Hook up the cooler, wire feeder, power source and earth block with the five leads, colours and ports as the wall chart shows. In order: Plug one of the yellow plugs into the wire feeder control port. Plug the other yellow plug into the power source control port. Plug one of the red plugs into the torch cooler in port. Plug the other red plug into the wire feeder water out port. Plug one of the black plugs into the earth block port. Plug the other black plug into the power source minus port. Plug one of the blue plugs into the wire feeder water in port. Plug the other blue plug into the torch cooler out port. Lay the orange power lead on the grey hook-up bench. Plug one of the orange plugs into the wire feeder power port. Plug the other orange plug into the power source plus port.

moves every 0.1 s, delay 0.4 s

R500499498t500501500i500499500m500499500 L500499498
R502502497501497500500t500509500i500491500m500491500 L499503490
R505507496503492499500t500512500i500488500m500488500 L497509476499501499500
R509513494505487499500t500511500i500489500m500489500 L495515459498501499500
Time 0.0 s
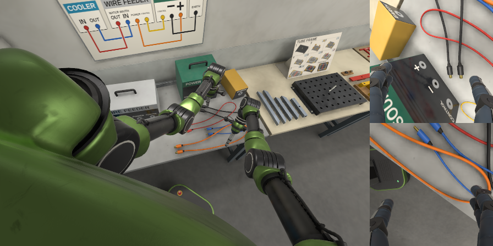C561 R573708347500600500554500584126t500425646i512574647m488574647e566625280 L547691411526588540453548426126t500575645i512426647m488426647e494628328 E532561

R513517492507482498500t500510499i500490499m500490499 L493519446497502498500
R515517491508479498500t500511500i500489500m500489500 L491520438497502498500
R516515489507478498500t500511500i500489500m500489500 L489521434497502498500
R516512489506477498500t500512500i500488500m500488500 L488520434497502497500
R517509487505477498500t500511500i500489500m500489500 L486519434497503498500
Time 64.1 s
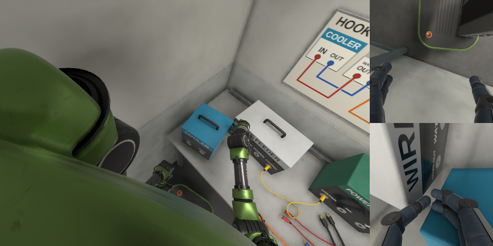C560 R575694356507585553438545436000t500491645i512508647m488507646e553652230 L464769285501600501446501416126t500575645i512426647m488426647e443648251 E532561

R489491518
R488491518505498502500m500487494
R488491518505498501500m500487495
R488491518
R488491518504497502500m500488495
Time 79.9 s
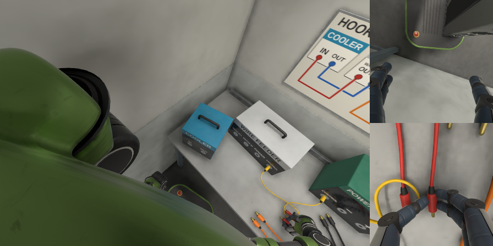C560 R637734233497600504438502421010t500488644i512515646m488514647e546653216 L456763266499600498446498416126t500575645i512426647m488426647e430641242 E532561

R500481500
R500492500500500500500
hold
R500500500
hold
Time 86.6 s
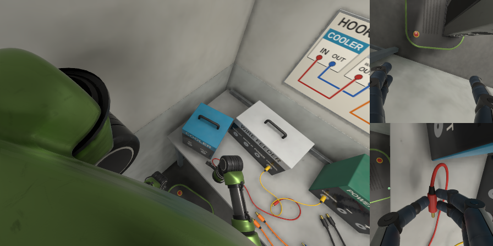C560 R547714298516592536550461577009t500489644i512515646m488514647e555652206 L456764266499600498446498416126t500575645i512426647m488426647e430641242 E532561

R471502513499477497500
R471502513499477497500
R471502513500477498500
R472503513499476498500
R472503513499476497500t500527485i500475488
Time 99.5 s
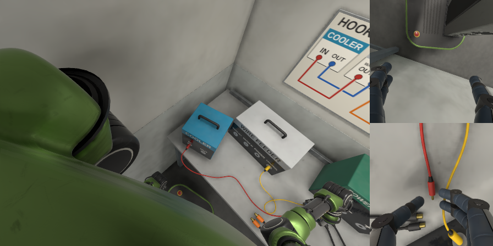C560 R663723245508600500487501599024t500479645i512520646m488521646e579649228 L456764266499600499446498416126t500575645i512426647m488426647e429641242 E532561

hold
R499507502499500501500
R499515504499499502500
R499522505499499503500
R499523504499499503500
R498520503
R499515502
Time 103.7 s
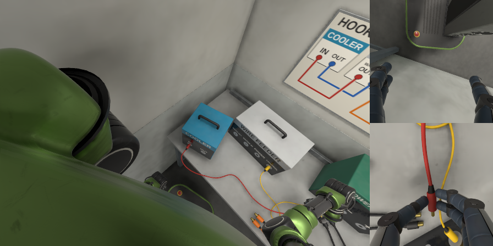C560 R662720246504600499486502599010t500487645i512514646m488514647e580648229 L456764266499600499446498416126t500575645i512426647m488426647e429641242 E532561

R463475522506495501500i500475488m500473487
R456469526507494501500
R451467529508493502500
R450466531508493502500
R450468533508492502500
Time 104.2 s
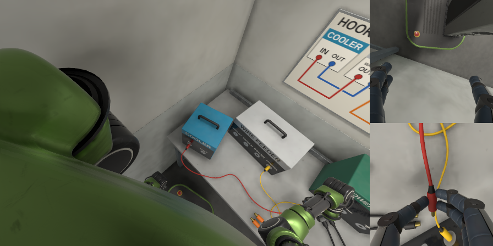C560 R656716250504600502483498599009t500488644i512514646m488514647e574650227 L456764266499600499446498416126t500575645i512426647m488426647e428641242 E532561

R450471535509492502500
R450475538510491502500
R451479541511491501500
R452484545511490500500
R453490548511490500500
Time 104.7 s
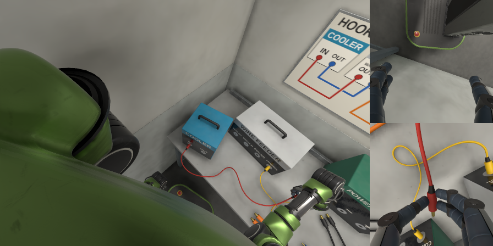C560 R638703263502599512474489596009t500488644i512515646m488514647e563652223 L456764266499600499446499416126t500575645i512426647m488426647e429641242 E532561

R455495551511491502500
R458500553510493504500
R461505555508494506500
R463509556506494507500
R464511557504494507500
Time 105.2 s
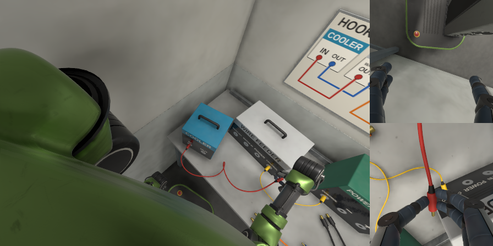C560 R616696284499596528460474588009t500488644i512515646m488514647e555653218 L456764266499600499446499416126t500575645i512426647m488426647e429641242 E532561

R464512557504494507500
R464512557506494506500
R464513556507494505500
R465513556508493505500
R465515556508493505500
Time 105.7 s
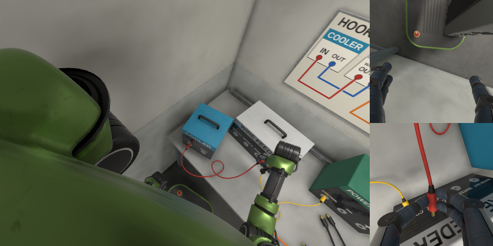C560 R601698305489593535456464582009t500488644i512515646m488514647e558653224 L456764266499600499446499416126t500575645i512426647m488426647e429641242 E532561

R466518556508493505500
R467522554508493505500
R472530549507493505500t500528484m500472486
R478537541506494504500
R487539527505496503500
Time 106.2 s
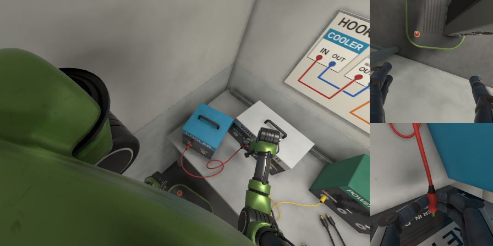C560 R586704329479588542451453574009t500488644i512515646m488514647e561651236 L456764266499600499446499416126t500575645i512426647m488426647e429641242 E532561

R494535514
R499524504
hold
hold
hold
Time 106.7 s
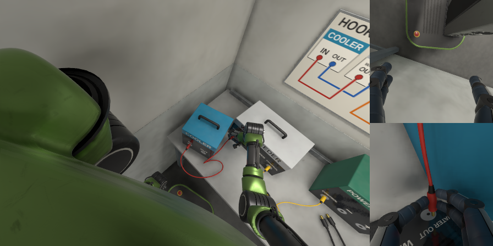C560 R576718347470583547448444565009t500488644i512515646m488514647e562647249 L456764266499600499446498416126t500575645i512426647m488426647e429641242 E532561

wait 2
R502500501
R504501502
R506501504501501499500
R506501504
R506501504
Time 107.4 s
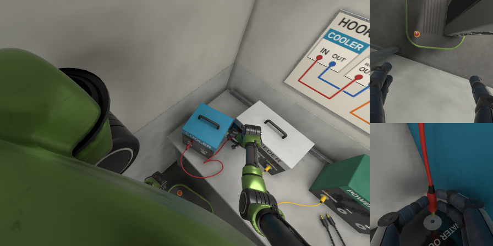C560 R576723347470582548448444564009t500488644i512515646m488514647e563646251 L456764266499600499446498416126t500575645i512426647m488426647e429641242 E532561

R506500503
R506500503
R507499504
R507499504
R507499505
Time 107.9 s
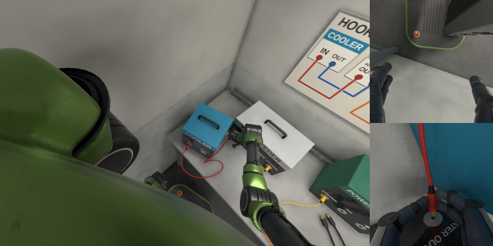C560 R579723349471582549448444564009t500488644i512515646m488514647e564645253 L456764266499600499446498416126t500575645i512426647m488426647e429641242 E532561

hold
hold
hold
hold
R503499502501500498500
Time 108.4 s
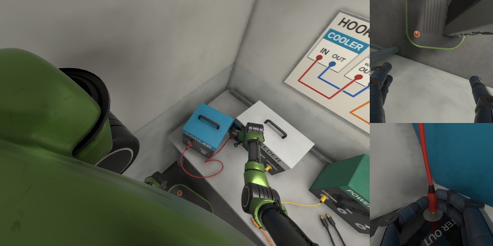C560 R581723351471582549448444564009t500488644i512515646m488514647e565644256 L456764266499600499446499416126t500575645i512426647m488426647e429641242 E532561

R504499503502500497500
R506499505
R508499506
R510499508
R510499508
R510499508t500529483m500473487
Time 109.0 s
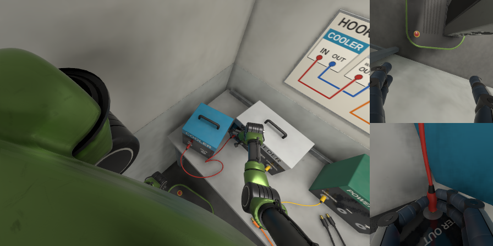C560 R582723352472583549447444564009t500488644i512515646m488514647e565643256 L456764266499600499446499416126t500575645i512426647m488426647e429641242 E532561

hold
R507499506
hold
R504499504
R502499502
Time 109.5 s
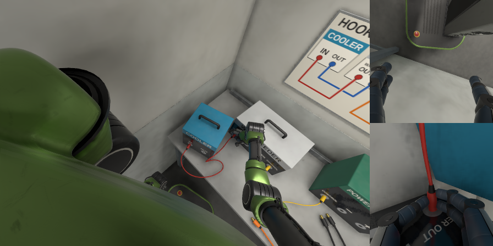C560 R584723353472583549447444564009t500489644i512515646m488514647e567643258 L456764266499600499446499416126t500575645i512426647m488426647e430641243 E532561

R500499500
R498500499
hold
hold
hold
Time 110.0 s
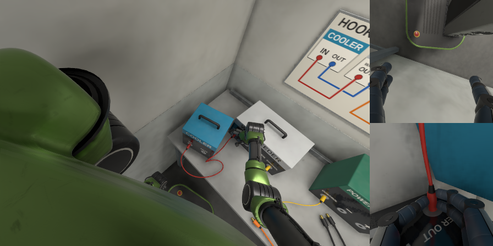C560 R583723353472582549447444564009t500489644i512515646m488514647e566643257 L456764266499600499446499416126t500575645i512426647m488426647e430641243 E532561

R500500500
R501500500t500522488i500481492m500479491
Rt500508497i500493498m500493498
Rt500499500i500501500m500501500
Rt500498500i500502500m500502500
Rt500497500i500503500m500503500
Rt500496500i500504500m500504500
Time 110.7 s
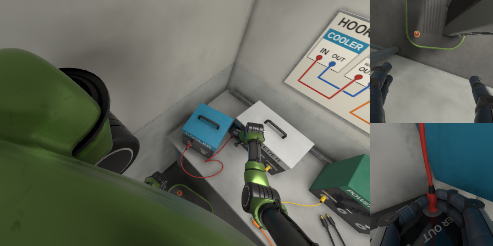C560 R583723352473582550447444563010t500488644i512515646m488514647e565643256 L456764266499600499446499416126t500575645i512426647m488426647e429641242 E532561

Rt500494501i500504500m500505499
Ri500502500m500503499
Rt500496501
hold
hold
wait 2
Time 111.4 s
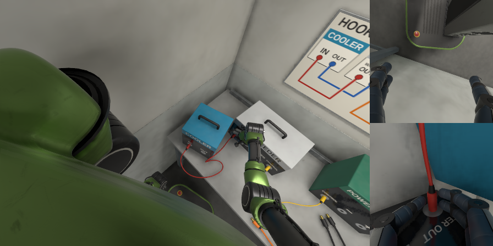C560 R583724352473582550447444563024t500480645i512521647m488520647e565643256 L456764266499600499446498416126t500575645i512426647m488426647e429641242 E532561

hold
R500499498
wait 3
R501488490t500496500i500503500m500503500
R502476480
R503463469t500497500i500502500m500502500
R503455463
R503450460
R502448459
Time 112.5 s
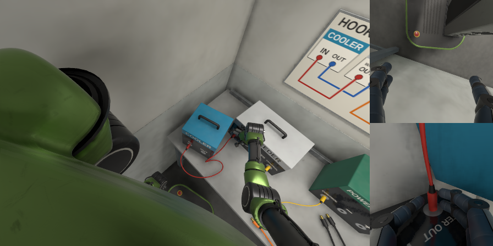C560 R583723351473582550447444563025t500479645i512521647m488521647e565644255 L456764266499600499446498416126t500575645i512426647m488426647e429641242 E532561

R502449460
R501452462
R501459467
R501467473
R500479483
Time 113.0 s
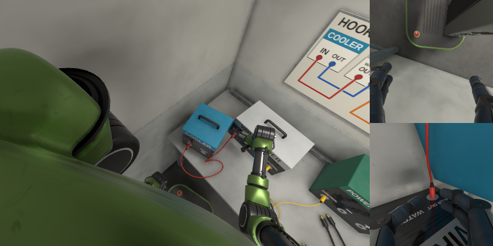C560 R584705337473582550447444563030t500476645i512523647m488523647e562650239 L456764266499600499446499416126t500575645i512426647m488426647e429641242 E532561

R500490491
hold
hold
hold
hold
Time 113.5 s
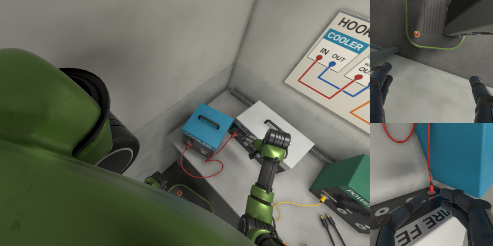C560 R585688325473582550447444563030t500476645i512523647m488523647e559652230 L456764266499600499446499416126t500575645i512426647m488426647e429641242 E532561

B500499500
B498495500
B496486500
R501499498 B493475500
B490464500
B487456500
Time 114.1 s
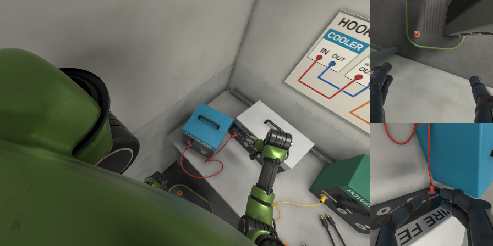C560 R585688324473582550447444563030t500476645i512523647m488523647e559652229 L456764266499600499446498416126t500575645i512426647m488426647e429641242 E532561

B485448500
B483442500
B482438500
B482436500
B481434500
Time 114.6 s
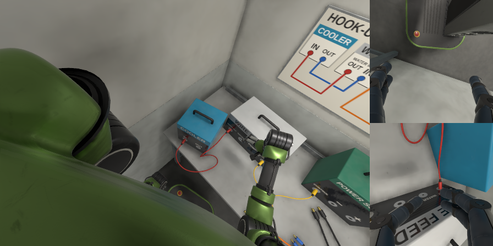C561 R586688323473582550447444564030t500476645i512523647m488523647e560652228 L457764265499600499446498416126t500575645i512426647m488426647e430641241 E532561

B481435500
B482437500
B483441500
B485447500
B487454500
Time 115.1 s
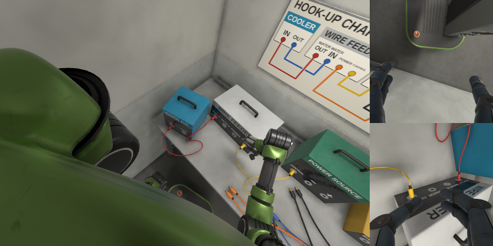C560 R585687324473582550447444563030t500476645i512523647m488523647e559652229 L456764266499600499446498416126t500575645i512426647m488426647e429641242 E532561

B489463500
B492472500
B495483500
B498493500
hold
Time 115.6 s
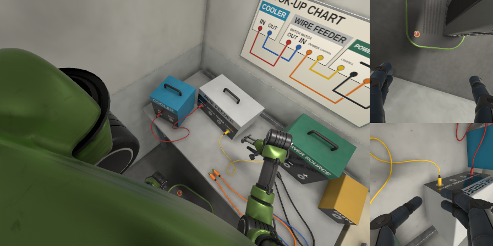C560 R584687324473582550447444563030t500476645i512523647m488523647e559652229 L455763267499600499446499416126t500575645i512426647m488426647e429641242 E532561

hold
R499502501 L499502501 B500500500
R501507498e500507500 L500507499e499507501
R501515497e500516500 L501514498e500515500
R501523497e500523500 L501523499e501523500
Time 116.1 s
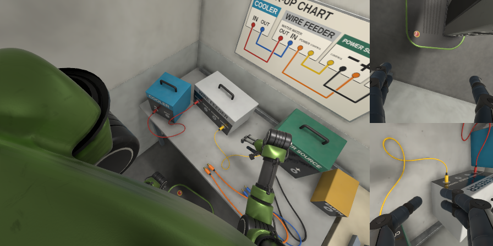C560 R584687324473582550447444563030t500476645i512523647m488523647e558652230 L455764266499600499446499416126t500575645i512426647m488426647e428641243 E532561

R500530499e500526499 L500530500e503528502
R499531500e500527499 L500532500e503529503
R499529500e500527499 L499530500e501528502
R500527500e500527500 L499528499e500527501
R500525499e500527500 L500525499e499526499
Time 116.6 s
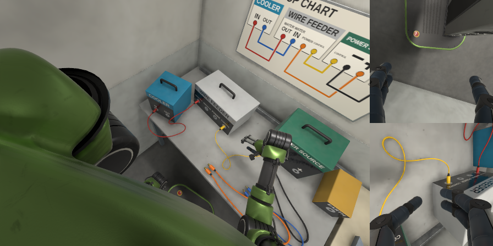C560 R584688324473582550447444563030t500476645i512523647m488523647e559652230 L456764266499600499446499416126t500575645i512426647m488426647e429641243 E532561

R500526499e500527500 L500526499e500527500
R500526499e500527500 L500526499e500527500
R500526499e500527500 L500526499e500527500
R500522500e500527501 L500523500e498525498
R500515500e501523502 L500516500e496520496
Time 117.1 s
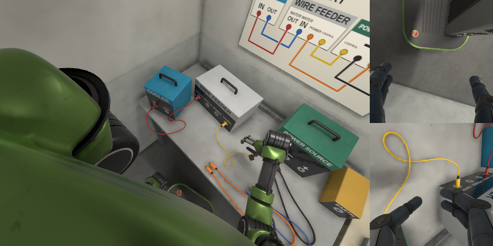C560 R585689324473582550447444563030t500476645i512523647m488523647e559653229 L456765266499600499446499416126t500575645i512426647m488426647e430643243 E532561

hold
R500502499
hold
hold
E493499
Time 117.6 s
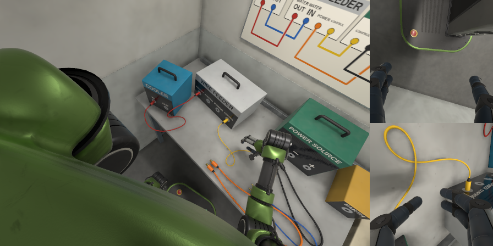C560 R585688324473582550447444563030t500476645i512523647m488523647e559652229 L456764266499600499446498416126t500575645i512426647m488426647e429641243 E532561

E471497
E439494
E407491
E387490
E385489
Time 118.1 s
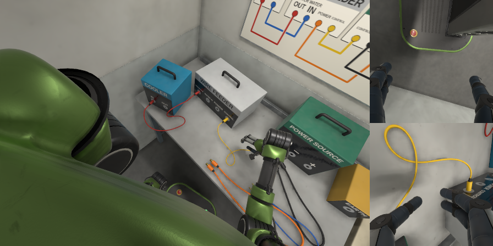C560 R583687325472582550446444563030t500476645i512523647m488523647e559652230 L456764265499600499447499415126t500575645i512426647m488426647e429641241 E532561

E402491
E435494
hold
hold
hold
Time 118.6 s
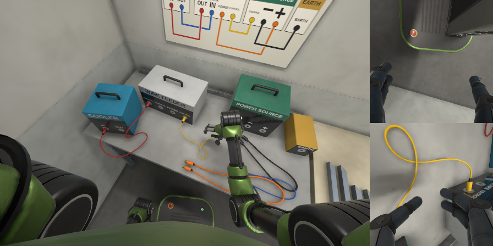C557 R524688354450582528421444525030t500476645i512523647m488523647e553653261 L447764236500600499499499400126t500575645i512426647m488426647e437642202 E500558

hold
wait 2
R508499501500495498500
R516499504500491495500
R526498507500486492500
R531498508500482490500
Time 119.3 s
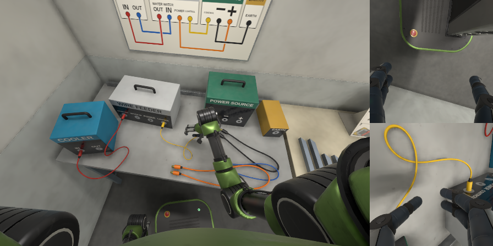C557 R510688356447582522419444516030t500476645i512523647m488523647e550653267 L447765230500600499511499401126t500575645i512426647m488426647e441642194 E493557

R534498509500480489500
R535498509501480488500
R536499508502480488500
R536498508503480488500
R535498508503480488500
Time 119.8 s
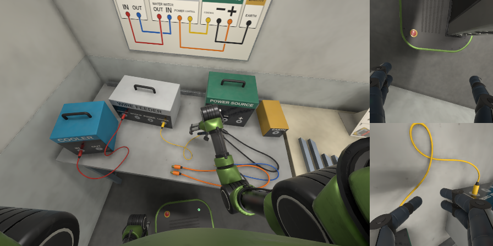C557 R520688358453588511412453498030t500476645i512523647m488523647e550652271 L447765230500600499511499401126t500575645i512426647m488426647e441642194 E493557

R535498508504480489500
R535500508505479489500
R535502508505479489500
R535503508506479490500
R535505507507480490500
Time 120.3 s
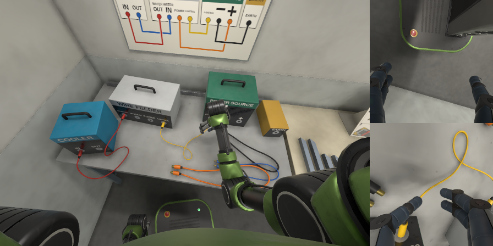C557 R534688362465594503410467473030t500476645i512523647m488523647e551652273 L447765230500600499511499401126t500575645i512426647m488426647e441642194 E493557

R535507507508480491500
R534509507508480491500
R533511506508480491500
R531512506508482492500
R529513505507486494500
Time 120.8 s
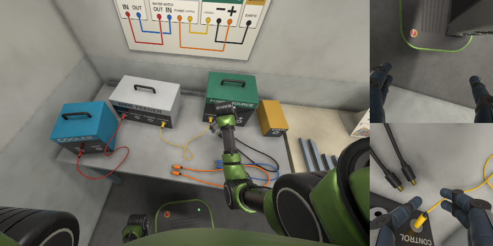C557 R549689365479598502419483444030t500476645i512523647m488523647e552652272 L447765230500600498511498401126t500575645i512426647m488426647e441642194 E493557

R526512505505491497500
R517508503
R509504501
R503501500
hold
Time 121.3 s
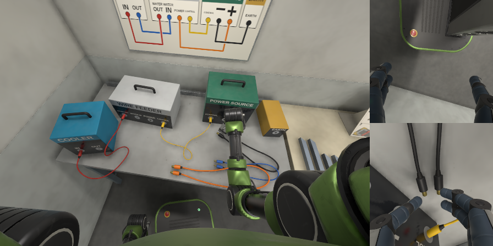C557 R564694369489599508436499423030t500476645i512523647m488523647e555653266 L447765230500600499511499401126t500575645i512426647m488426647e441642194 E493557

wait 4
R499499500
hold
hold
hold
R500506500500499499500
R501513502500497499500
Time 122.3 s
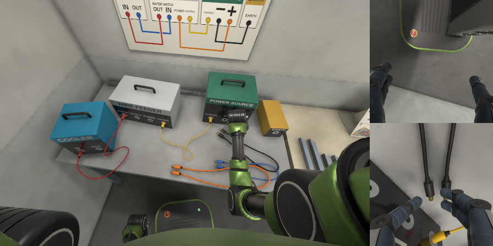C557 R566696369489599509437500422030t500476645i512523647m488523647e555653266 L447765230500600499511499401126t500575645i512426647m488426647e441642194 E493557

R502520503500496499500
R502523504500496500500
R502523503500497500500
R501520502
R501516500501499500500
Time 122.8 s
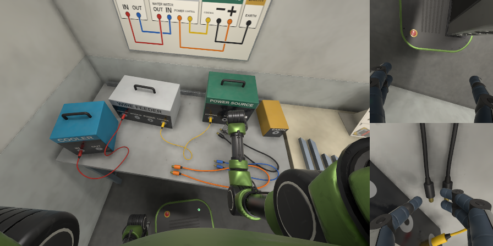C557 R566698370489599508438500421030t500476645i512523647m488523647e555653266 L447765230500600499511499401126t500575645i512426647m488426647e441642194 E493557

R500512499
R500507499
hold
hold
hold
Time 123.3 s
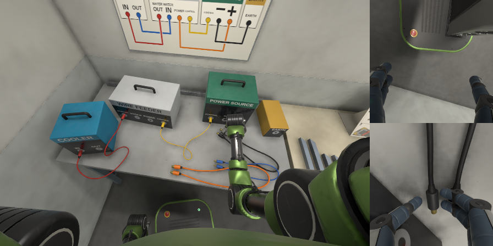C557 R567707371489599508441500419030t500476645i512523647m488523647e555653266 L447765230500600499511498401126t500575645i512426647m488426647e441642194 E493557

Rt500505500i500495500m500495500
hold
Rt500505500m500495500
Rt500505500i500495500m500494500
Rt500505500i500495500m500495500
Rt500499500i500498500m500499500
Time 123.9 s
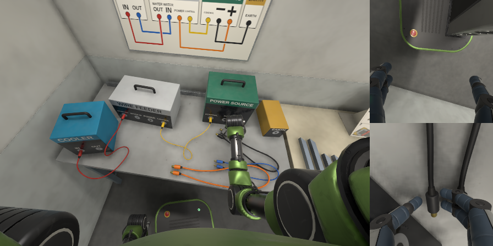C557 R567708371489599508441500419027t500478645i512521647m488521647e555653266 L447765230500600499511499401126t500575645i512426647m488426647e441642194 E493557

Rt500511495i500492497m500491496
Rt500523489i500483493m500482492
Rt500531482i500476489m500475488
hold
R500497498t500528484i500476489
